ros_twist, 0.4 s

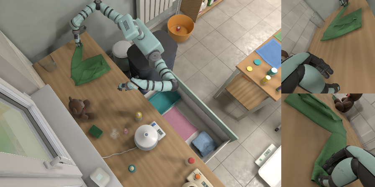R 555 -353 270, 0 -1 -100, 64 77 -1, 12, tips 12 26 104, 18 51 105, 4 50 105. L 489 295 379, 0 0 -100, -69 72 0, 23, tips 13 -22 104, 17 -57 105, 3 -57 106. Base. Camera 732 912 1883, -20 -32 -93, -82 57 -1

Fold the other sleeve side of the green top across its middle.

right_twist: {linear: {x: 0.005, y: 0.006, z: -0.001}, angular: {x: 0.00, y: 0.00, z: 0.00}}
right_gripper: {position: 0.000}
right_thumb: {thumb_x: 0.000, thumb_y: 0.009, thumb_z: 0.001}
right_index: {index_x: 0.000, index_y: -0.014, index_z: 0.000}
right_middle: {middle_x: 0.000, middle_y: -0.013, middle_z: 0.000}
left_twist: {linear: {x: 0.000, y: 0.000, z: 0.000}, angular: {x: 0.00, y: 0.00, z: 0.00}}
left_gripper: {position: 0.023}
left_thumb: {thumb_x: 0.000, thumb_y: 0.000, thumb_z: 0.000}
left_index: {index_x: 0.000, index_y: 0.000, index_z: 0.000}
left_middle: {middle_x: 0.000, middle_y: 0.000, middle_z: 0.000}
cmd_vel: {linear: {x: 0.000, y: 0.000}, angular: {z: 0.000}}
